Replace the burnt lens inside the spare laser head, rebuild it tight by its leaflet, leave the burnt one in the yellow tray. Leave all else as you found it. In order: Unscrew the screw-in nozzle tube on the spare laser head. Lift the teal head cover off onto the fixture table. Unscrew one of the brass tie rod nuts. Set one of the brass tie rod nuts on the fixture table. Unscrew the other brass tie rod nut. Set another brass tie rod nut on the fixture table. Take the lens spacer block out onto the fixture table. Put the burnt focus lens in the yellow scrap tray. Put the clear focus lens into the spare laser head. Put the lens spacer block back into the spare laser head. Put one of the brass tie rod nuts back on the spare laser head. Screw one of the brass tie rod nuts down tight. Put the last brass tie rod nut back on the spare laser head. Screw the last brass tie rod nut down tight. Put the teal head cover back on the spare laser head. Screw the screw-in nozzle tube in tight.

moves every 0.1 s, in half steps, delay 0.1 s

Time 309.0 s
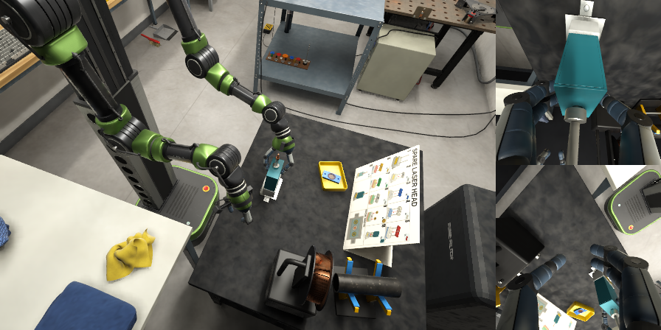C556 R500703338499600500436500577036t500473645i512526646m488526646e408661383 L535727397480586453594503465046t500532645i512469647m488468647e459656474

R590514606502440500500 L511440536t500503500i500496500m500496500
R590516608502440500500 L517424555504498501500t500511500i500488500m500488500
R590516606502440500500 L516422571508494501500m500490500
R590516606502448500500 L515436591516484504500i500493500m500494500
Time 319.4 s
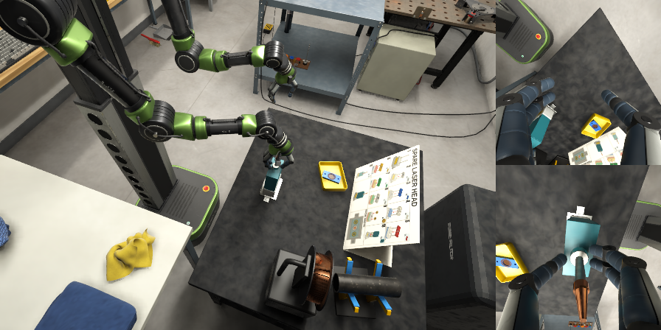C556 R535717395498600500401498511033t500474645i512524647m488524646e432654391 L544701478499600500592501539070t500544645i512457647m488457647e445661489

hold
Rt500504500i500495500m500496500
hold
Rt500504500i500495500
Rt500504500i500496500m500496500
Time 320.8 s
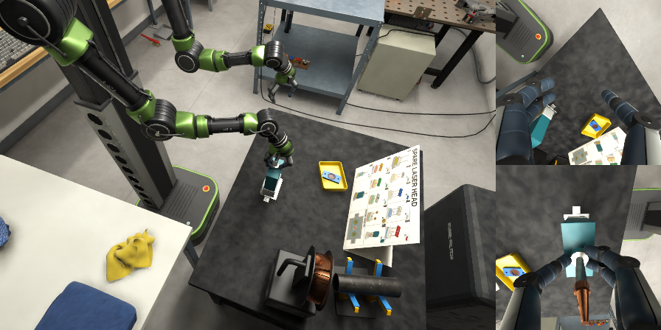C556 R535718395497600501406497535017t500482644i512516646m488517646e434653392 L544701478499600500592501539070t500544645i512457647m488457647e445661490

R496500499500642500500
R496500499498648500500t500525488i500480491m500480492
R496500499498652500500t500524489m500481492
R496500499496652499500
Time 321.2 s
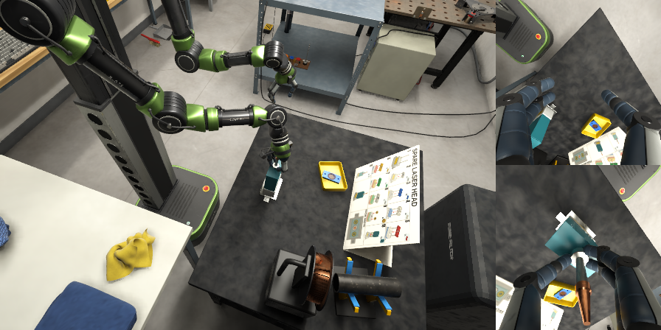C556 R535718395499600505471495596017t500482644i512516646m488517645e446646397 L544701478499600500592501539070t500544645i512457647m488457647e445661489

R498500502498652502500
R498498500500652500500t500523489i500481492
R498498500503652496500
R496498499503652492500
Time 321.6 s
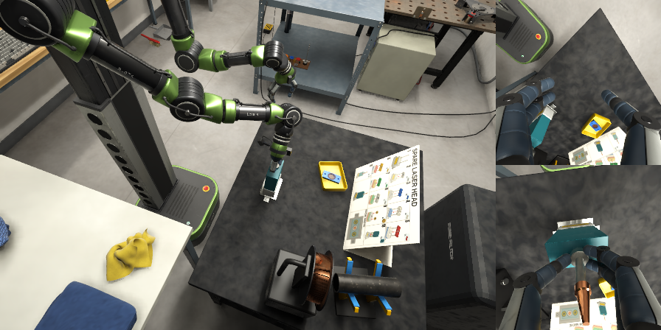C556 R534718395503600504546495588017t500482644i512516646m488517645e458636398 L544701478500600500592501539070t500544645i512457647m488457647e445661489

R496498499506652489500t500525489
R496498499507652491500
R498498498510652497500
R500498498512652504500
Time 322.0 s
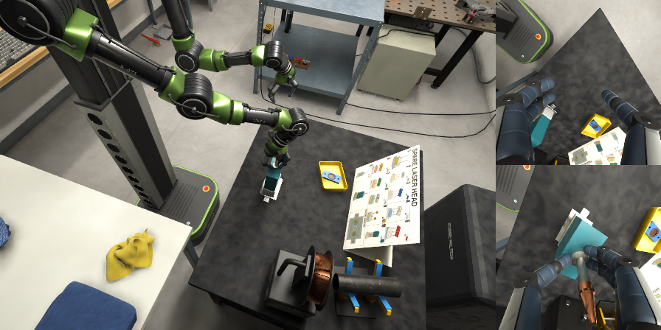C556 R534718395511599500599489509017t500482644i512516646m488517646e465630393 L544701478499600500592501539070t500544645i512457647m488457647e445661490

R502498498509652507500
R502498498507652509500t500523490
R503498496507652509500
R501500496505652507500
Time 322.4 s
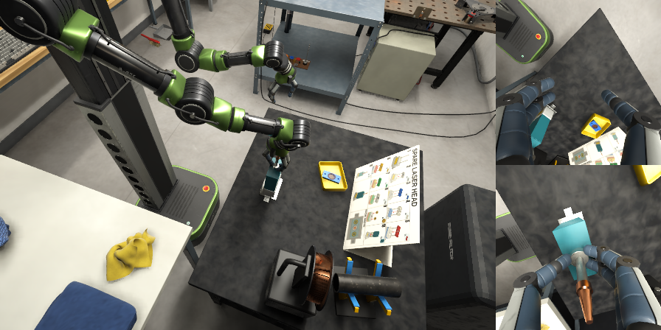C556 R535718396505600496578494437017t500482644i512516646m488517646e465629388 L544701478499600499592501539070t500544645i512457647m488457647e445661490

R501500496504654503500
R499500496502654500500t500523490i500483493m500483493
R499500496502654498500
R497500495503652496500t500522490
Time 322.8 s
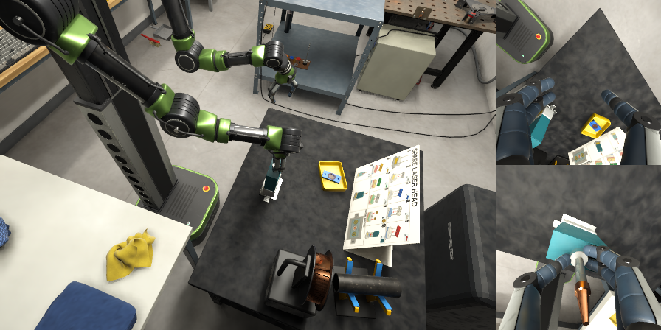C556 R535718395498600495490495401017t500482644i512515646m488517645e449644385 L544701478499600499592501539070t500544645i512457647m488457647e445661490

R497500495501652496500i500484493
R496500497501646496500t500521491
R496500497501630496500
R496500497501608496500t500522491
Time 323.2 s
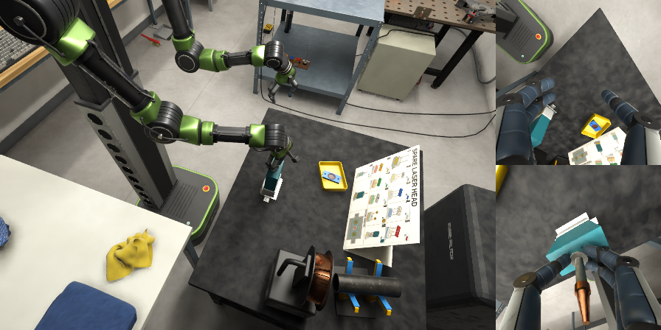C556 R535718395496600498419495442017t500482644i512515646m488517645e437652388 L544701478499600499592501539070t500544645i512457647m488457647e445661489

R496500497501582496500
R496498497500558498500
R496500499500534498500
hold
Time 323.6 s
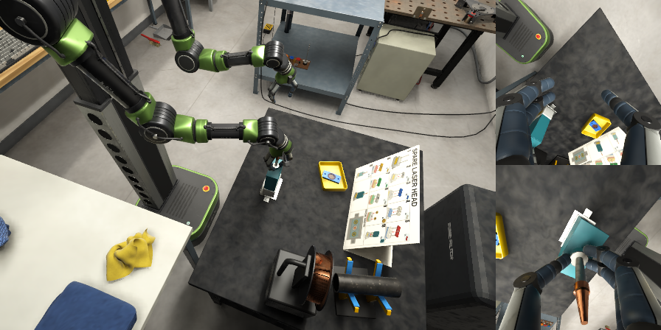C556 R535718395497600500403497478017t500482644i512515646m488517645e433653389 L544701478499600500592501539070t500544645i512457647m488457647e445661489

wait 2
Rt500521491m500484493
Rt500518493i500487495m500486495
R496498499t500508497i500494498m500494498
R496496499t500499500i500501500m500501500
R496494499t500498500i500502500m500502500
R498494500500498500500t500498500i500503500m500503500
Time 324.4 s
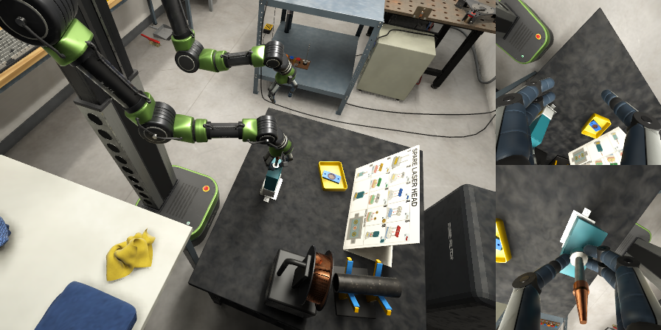C556 R535718395497600500402497480022t500479645i512517646m488518646e433654390 L544701478499600500592501539070t500544645i512457647m488457647e445661489

R498492500500478500500t500497500i500503500m500504500
R498492500500450500500i500503500m500503500
R498494500500414500500i500502500
R498496500500386500500i500504500m500502500
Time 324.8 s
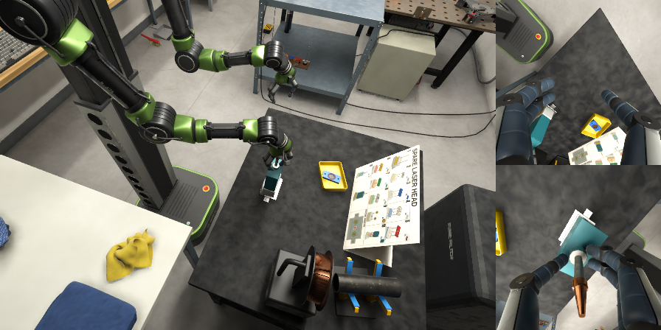C556 R535717395496600498410496457028t500476645i512520646m488522646e434653389 L544701478499600500592501539070t500544645i512457647m488457647e445661490

R498498500502366500500
R500498500502354498500t500499501m500502501
R500498500502350498500
R498496500502350500500i500501500
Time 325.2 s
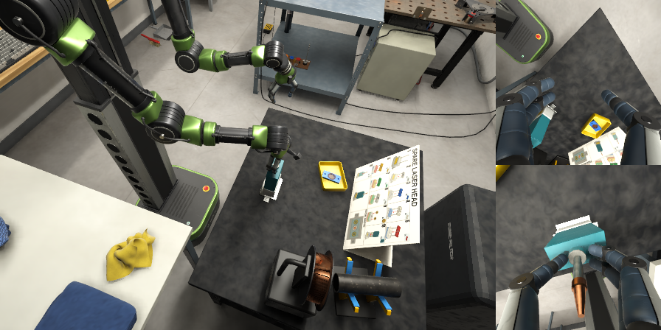C556 R535717395498600496459496409031t500475645i512523646m488523646e441649386 L544701478499600500592501539070t500544645i512457647m488457647e445661489

R498496500502350500500
R496496501502350502500
R494496501500348500500
R494494501499348496500
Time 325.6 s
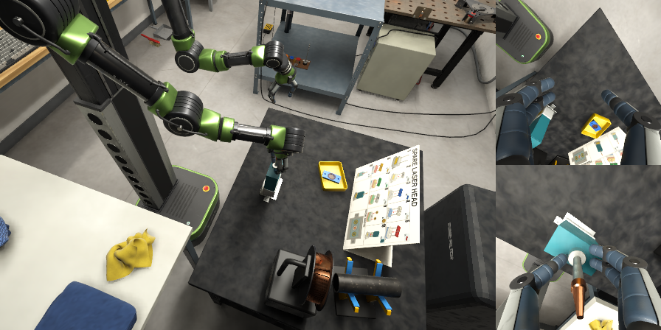C556 R535717395503600497553495416032t500475646i512524646m488524647e460635386 L544701478499600500592501539070t500544645i512457647m488457647e445661490

R492494501495348491500
R492496499493350489500
R492496499491350493500
R492498497490350499500
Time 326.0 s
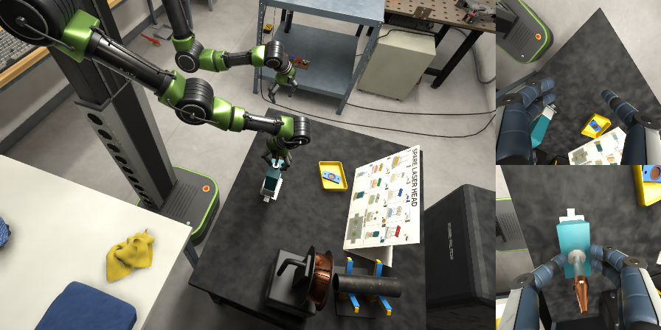C556 R535717395511599500597490477032t500475646i512524646m488524647e464630389 L544701478499600500592501539070t500544645i512457647m488457647e445661490

R496496499489350505500
R498498498488350510500
R498498498490348511500
R498498498493348509500
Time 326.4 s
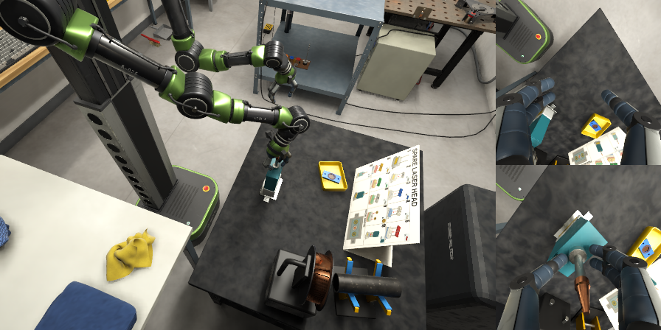C556 R535717395505600504572494569032t500475646i512524646m488524647e463631396 L544701478499600500592501539070t500544645i512457647m488457647e445661490

R496498497495348505500
R496498497496348501500
R497498495496348497500
R499498496499348496500
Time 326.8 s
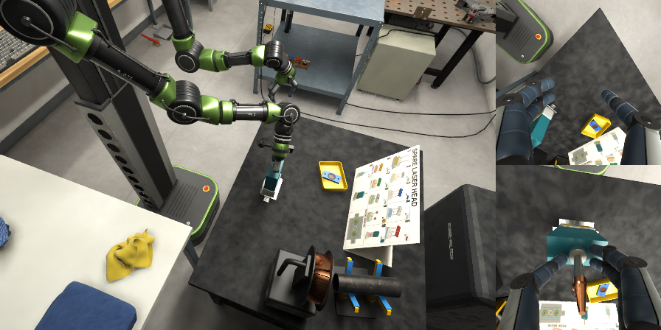C556 R535717395499600505504495600032t500475646i512524646m488524647e454640398 L544701478499600499592501539070t500544645i512457647m488457647e445661490

R498498498499348496500
R500500498501350496500
R500500498501360496500
R500500498501378494500
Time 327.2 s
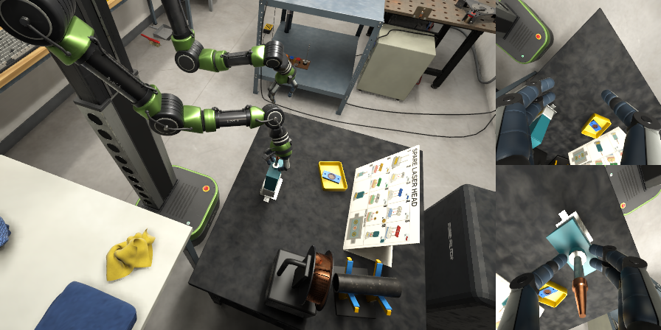C556 R535717395495600503425495566032t500475646i512524646m488524647e440650395 L544701478499600499592501539070t500544645i512457647m488457647e445661490

R502500498501404494500
R500502498501428494500
R500502498501454496500
hold
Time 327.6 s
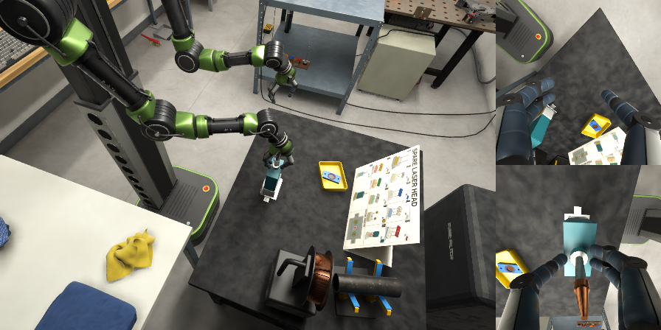C556 R535718395497600500401497514032t500475646i512524646m488524647e433653391 L544701478499600500592501539070t500544645i512457647m488457647e445661489

hold
R498498500
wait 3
Rt500502500i500499500m500498500
Rt500505500i500496500m500495500
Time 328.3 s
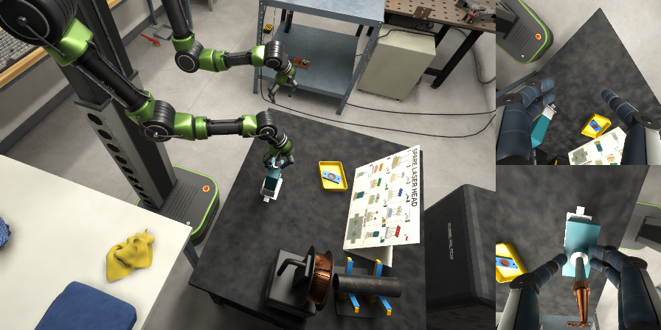C556 R535718395497600501401497511032t500475646i512524646m488524647e433654391 L544701478499600500592501539070t500544645i512457647m488457647e445661489

Rt500505500m500495500
Rt500505500i500496500m500495500
Ri500496500
Rt500508497i500495499m500494498
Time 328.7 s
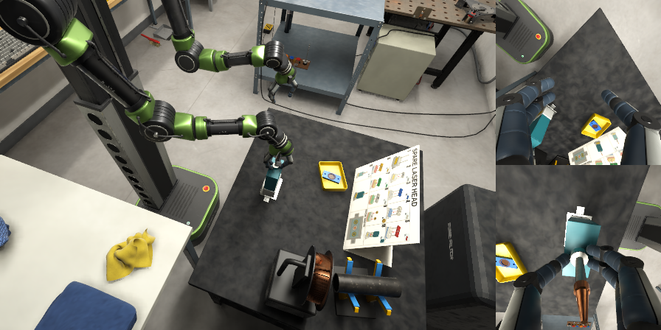C556 R535718395497600501401497511022t500480646i512519646m488519647e433654391 L544701478499600500592501539070t500544645i512457647m488457647e445661489

Rt500518492i500488496m500486495
Rt500522490i500486494m500483493
Rm500483493
R496496499500518500500i500486495m500482493
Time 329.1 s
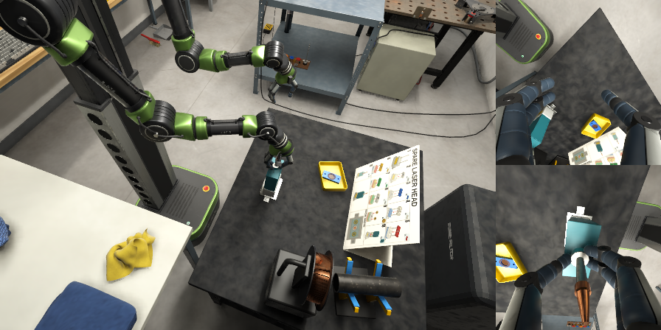C556 R535718395497600501401497511018t500482644i512516645m488518646e433654391 L544701478499600500592501539070t500544645i512457647m488457647e445661490

R496498501500546500500t500514495i500492498m500487496
R494498501500582500500t500516494i500490497m500486495
R494498501500612500500t500518493i500489496m500485495
R496498501498634500500t500520491i500488495m500484494
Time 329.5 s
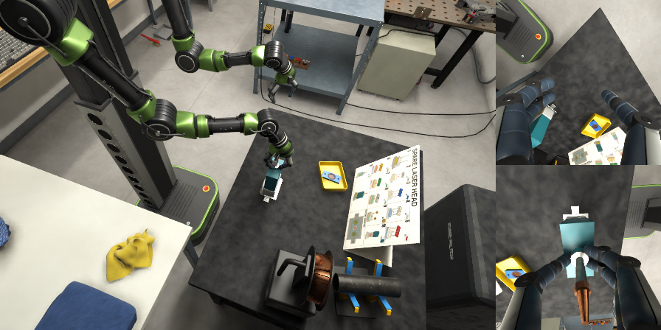C556 R535718395497600502412496547018t500482645i512516646m488517646e435652393 L544701478499600500592501539070t500544645i512457647m488457647e445661489

R496498499498646500500t500519492i500489496m500485494
R496498501498652500500t500518492i500490496
R496498501498652500500t500517493m500486495
R498498502498652502500
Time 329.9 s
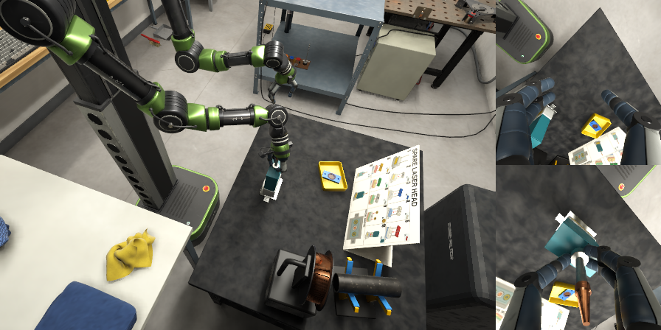C556 R535718395499600504468496594018t500482645i512516645m488517646e443648396 L544701478499600500592501539070t500544645i512457647m488457647e445661489

R498498502498652502500
R498496502500652500500
R496496499501652494500t500518492
R496496499505652491500
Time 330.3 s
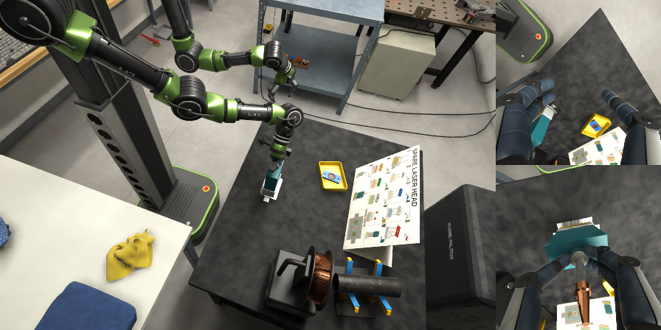C556 R534718395504600503561495579018t500481645i512516645m488517646e462632397 L544701478499600500592501539070t500544645i512457647m488457647e445661489

R496496499508652489500t500519492i500489496m500485494
R498496500509652493500t500520492i500488496m500484494
R498496500510652499500t500521491i500487495m500483493
R500496500509652505500m500482493
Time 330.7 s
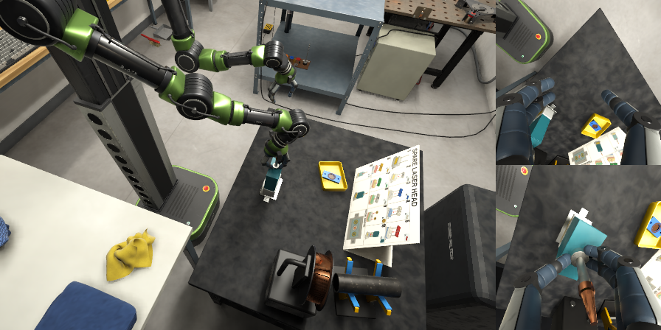C556 R534718395511599500598489514018t500482644i512516646m488517646e464630394 L544701478499600500592501539070t500544645i512457647m488457647e445661490

R502496498509652509500
R502496498507652511500
R502496498505652509500
R500496498503652505500
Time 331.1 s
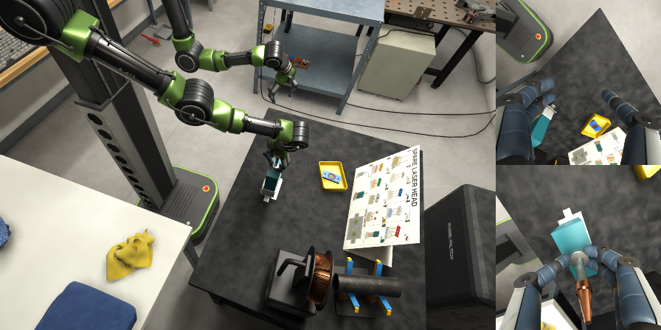C556 R535718396504600497573494432018t500482644i512516645m488517646e465630388 L544701478499600499592501539070t500544645i512457647m488457647e445661490

R499496496504654503500
R499498496504654499500
R499498496502654498500t500520492i500488495m500484493
R496496497502652498500
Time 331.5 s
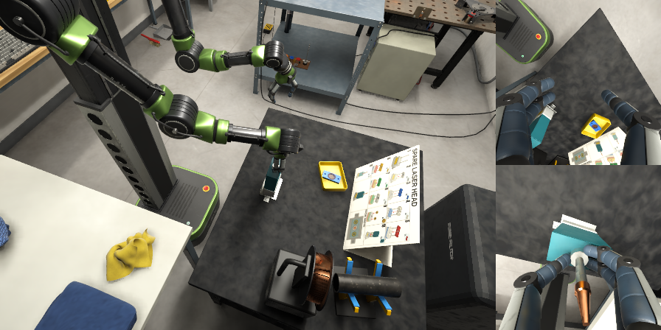C556 R535718395498600496483495402018t500482644i512516645m488517646e448645386 L544701478499600499592501539070t500544645i512457647m488457647e445661490

R496496497500652498500
R496496497501642496500
R496496497501626496500
R496496499501600496500
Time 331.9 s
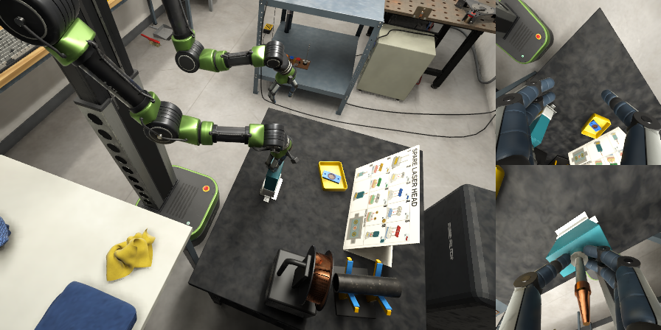C556 R535718395496600498416495446018t500481645i512516645m488517646e436652388 L544701478499600500592501539070t500544645i512457647m488457647e445661490

R496496499501576496500
R498496500501550496500
hold
hold
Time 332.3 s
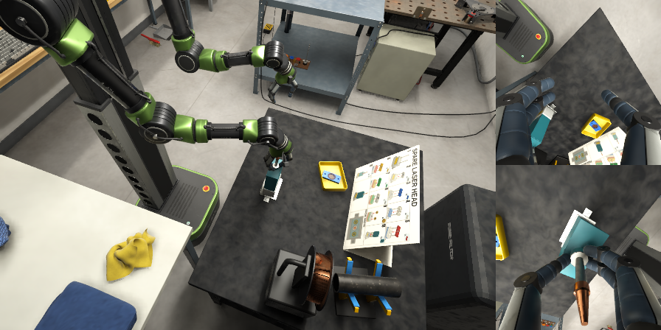C556 R535718395497600500402497479018t500482645i512516645m488517646e433654390 L544701478499600500592501539070t500544645i512457647m488457647e445661489

Rt500517494i500491497m500486495
Rt500514495i500493498m500488496
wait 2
Rt500513496i500493498m500489496
R496496501t500512496i500494498
hold
Rt500511496m500490496
R496496501t500513496m500489496
Rt500514495i500493497
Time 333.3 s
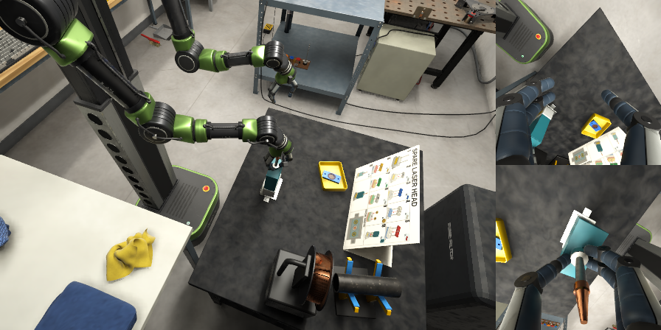C556 R535718395497600500402497479019t500481645i512516646m488517646e433654390 L544701478499600500592501539070t500544645i512457647m488457647e445661489

Rt500515494i500492497m500487495
Rt500514495m500488495
Rt500510497i500495498m500492497
R496494501t500503499i500499499m500498499
R496492501t500499500i500501500m500501500
R496492501t500498500i500502500m500502500
R496492501500494502500t500497500i500503500m500503500
R496494499500470502500t500496500i500504500m500505500
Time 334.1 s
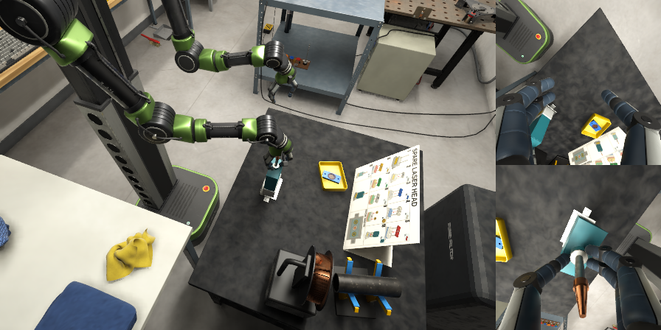C556 R535717395497600500402498479023t500479646i512519646m488519647e433654390 L544701478499600500592501539070t500544645i512457647m488457647e445661490

R498494500500440500500t500495500i500505500
R498496498500406500500t500497500m500503500
R498496498500380500500t500499500
R498498500500362500500i500501501
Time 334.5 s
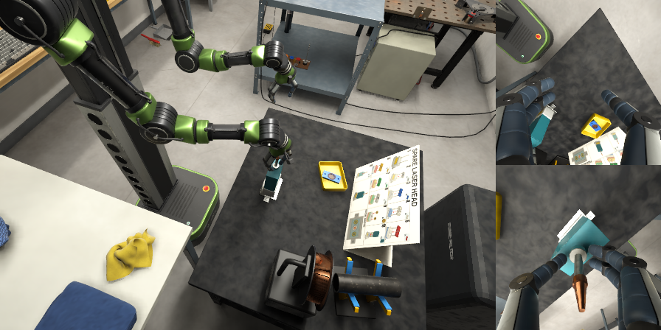C556 R535717395497600498416496445032t500474646i512523646m488524647e435653389 L544701478499600500592501539070t500544645i512457647m488457647e445661489

R498496500502352498500
R498496502504350499500
R498496502504350501500
R498496502502350500500
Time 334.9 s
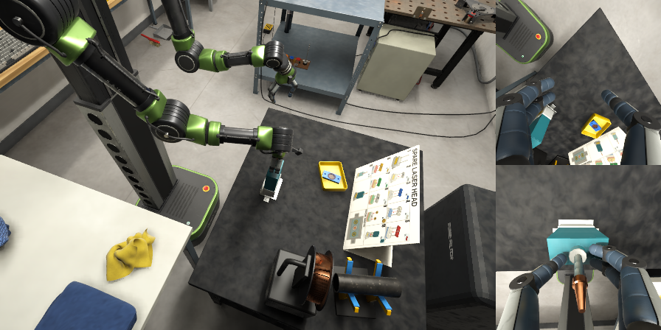C556 R535717395500600496486496401033t500474646i512524647m488524647e445647386 L544701478499600500592501539070t500544645i512457647m488457647e445661490

R496496499500348500500
R494496499498348498500
R492496499497348494500
R492496501495350491500
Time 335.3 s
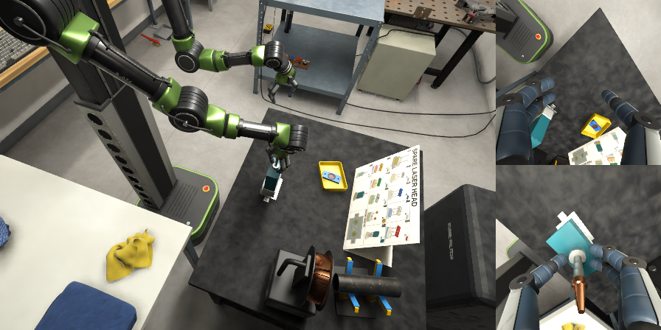C556 R535717395506600498575494435033t500474646i512524647m488524647e462632387 L544701478499600500592501539070t500544645i512457647m488457647e445661490

R492496499491350491500
R492496499491350495500
R494496497488350500500
R496498497489348507500
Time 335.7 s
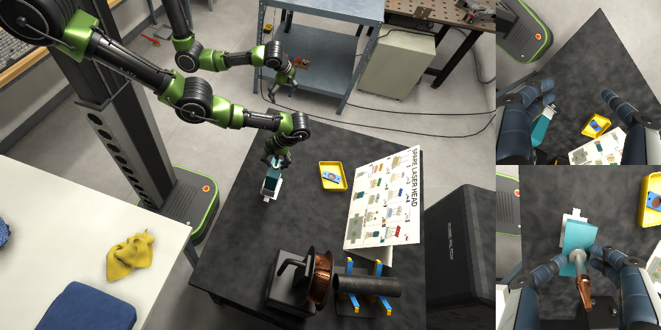C556 R535717395511599502598489516033t500474646i512524647m488524647e464631393 L544701478499600500592501539070t500544645i512457647m488457647e445661490

R498498498488348510500
R500498498490348511500
R498498498493348507500
R498498498495350503500
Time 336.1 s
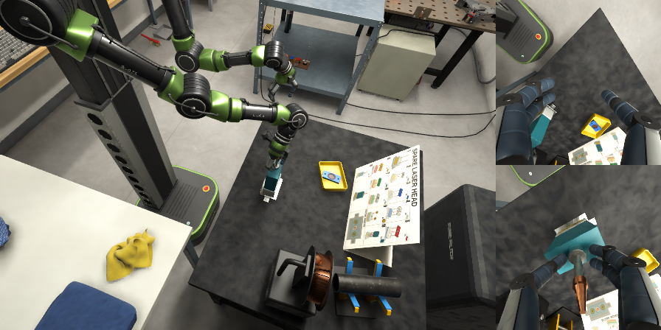C556 R535717396503600504559495581033t500474646i512524647m488524647e462632397 L544701478499600500592501539070t500544645i512457647m488457647e445661490

R497498495496348499500
R497498495496348497500
R497498495496348497500
R498498498499348496500
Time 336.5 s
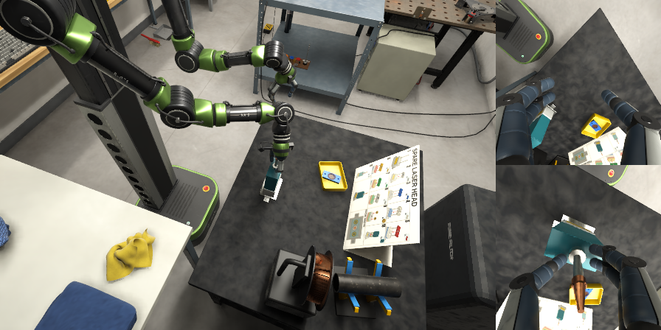C556 R535717395497600504464495593033t500474646i512524647m488524647e445647397 L544701478499600500592501539070t500544645i512457647m488457647e445661489

R500500498501352496500
R500500498501366496500
R500500498501386494500
R500500498501412494500
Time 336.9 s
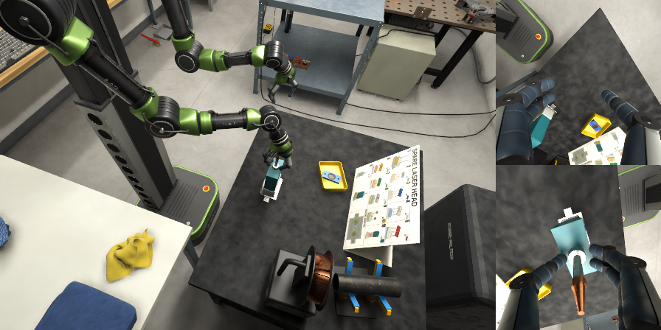C556 R535717395495600501408495539033t500474646i512524647m488524647e435653393 L544701478499600500592501539070t500544645i512457647m488457647e445661489

R500502498501436496500
R500502498500462498500
R500500500500482498500
hold
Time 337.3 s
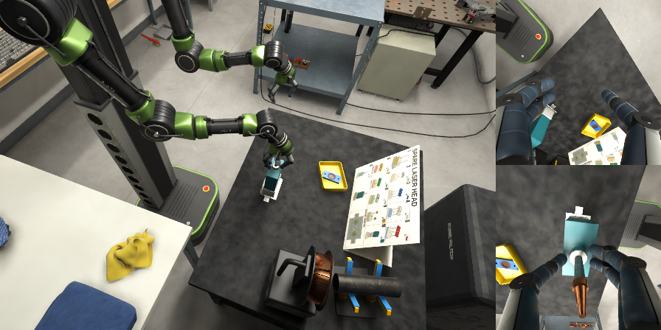C556 R535717395497600500401497512033t500474646i512524647m488524647e433654392 L544701478499600500592501539070t500544645i512457647m488457647e445661489

hold
hold
Rt500505500i500494500m500495500
hold
Rt500505500i500494500m500495500
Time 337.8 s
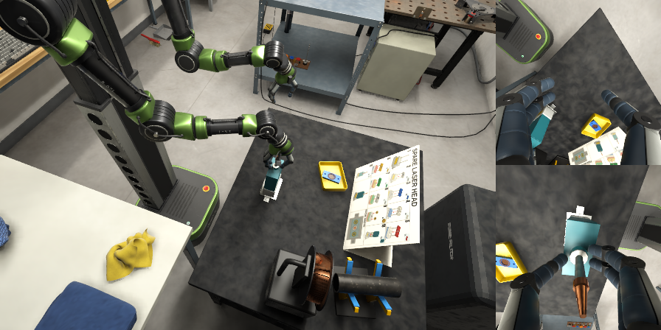C556 R535717395497600500401497511026t500478646i512520647m488521647e433654391 L544701478499600500592501539070t500544645i512457647m488457647e445661489

Rt500505499i500496499m500497499
Rt500515494i500489496m500489496
Rt500519492i500485494m500486495
R496500499500514500500t500516493i500487495m500489496
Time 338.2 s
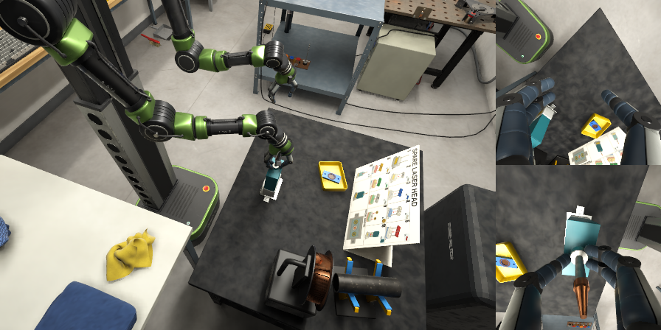C556 R535718395497600500401497511019t500481645i512517646m488517646e433654391 L544701478499600500592501539070t500544645i512457647m488457647e445661489

R494500497500540500500
R494502497500574500500
R494502497500606500500t500517493i500486495m500488496
R494502497500630500500t500521491i500483494m500485495
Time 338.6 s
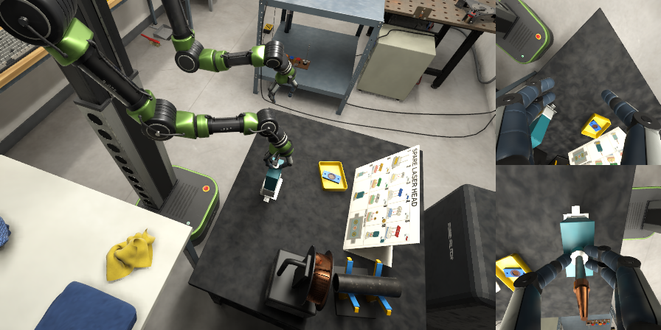C556 R535718395497600502407497536018t500482644i512517646m488516645e434653392 L544701478499600500592501539070t500544645i512457647m488457647e445661490

R494502497498644500500t500524489i500481492m500483493
R494502499498650500500i500482493m500484494
R494502499498652500500t500522490
R494500499498652502500
